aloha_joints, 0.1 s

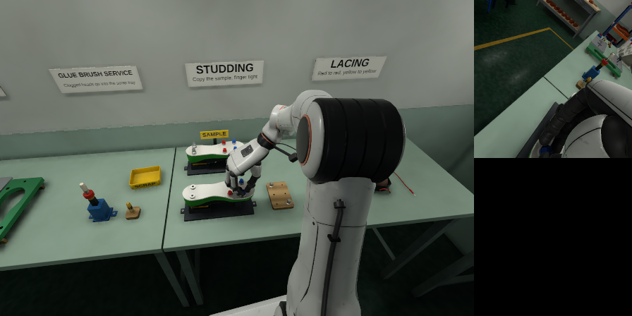R joints 15 18 106 11 87 -150, 524 -1 144, 0 0 -100, -6 100 0, 6, tips 21 51 176, 34 79 178, 9 78 179, -14 57 94, -30 55 85. Torso joints 538. Base. Camera 24 138 761, 73 -17 -67, -22 -97 0
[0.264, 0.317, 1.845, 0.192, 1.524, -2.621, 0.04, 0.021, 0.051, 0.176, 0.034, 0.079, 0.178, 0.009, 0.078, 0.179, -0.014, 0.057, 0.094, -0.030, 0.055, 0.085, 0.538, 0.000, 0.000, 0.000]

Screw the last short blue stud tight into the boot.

[0.296, 0.197, 2.007, 0.403, 1.263, -2.339, 0.00, 0.022, 0.063, 0.173, 0.033, 0.074, 0.176, 0.008, 0.070, 0.176, -0.014, 0.057, 0.090, -0.030, 0.056, 0.081, 0.538, 0.000, 0.000, 0.000]
